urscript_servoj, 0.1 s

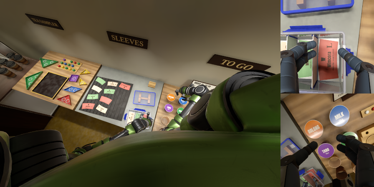R joints 54 -16 128 41 -102 98, 311 -419 216, 8 -12 -99, -79 -61 1, 40, tips 0 -29 145, 12 27 147, -12 28 147. L joints -72 -20 103 11 -43 116, 236 -103 69, 49 -13 -86, -46 -88 -14, 47, tips 0 33 145, 12 -32 147, -12 -32 147. Torso joints 831. Base. Camera 90 -14 954, 40 -9 -91, -23 -97 0
servoj([0.9419, -0.2788, 2.2404, 0.7094, -1.7732, 1.7056]) # right
rq_move(175) # right
set_thumb([0.000, -0.029, 0.145]) # right
set_index([0.012, 0.027, 0.147]) # right
set_middle([-0.012, 0.028, 0.147]) # right
servoj([-1.2496, -0.3411, 1.8003, 0.1942, -0.7515, 2.0213]) # left
rq_move(159) # left
set_thumb([0.000, 0.033, 0.145]) # left
set_index([0.012, -0.032, 0.147]) # left
set_middle([-0.012, -0.032, 0.147]) # left
set_torso([0.831])
set_base([0.000, 0.000, 0.0000])

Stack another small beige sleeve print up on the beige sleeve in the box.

rq_move(186) # right
set_thumb([0.000, -0.025, 0.145]) # right
set_index([0.012, 0.023, 0.147]) # right
set_middle([-0.012, 0.024, 0.147]) # right
servoj([-1.2511, -0.3444, 1.8195, 0.1898, -0.7667, 2.0276]) # left
rq_move(158) # left
